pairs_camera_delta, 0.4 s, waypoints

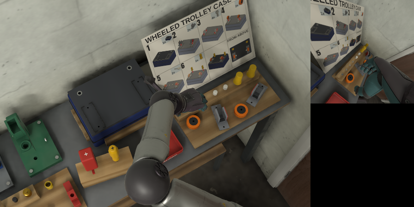R 104 14 1527, 1 42 91, 79 -56 26, 52, tips 15 14 124, 21 81 125, 4 80 125, -12 81 122, -27 83 109. Base. Camera 2330, -1 -42 -91

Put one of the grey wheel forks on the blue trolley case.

position x=+136 y=+11 z=+112 rotation rx=+0.5 ry=+9.5 rz=+19.4 grip=+1 thumb thumb_x=+0 thumb_y=+0 thumb_z=+0 index index_x=+0 index_y=+0 index_z=+1 middle middle_x=+0 middle_y=+0 middle_z=+0 ring ring_x=+0 ring_y=+0 ring_z=+0 little little_x=+0 little_y=+0 little_z=+0
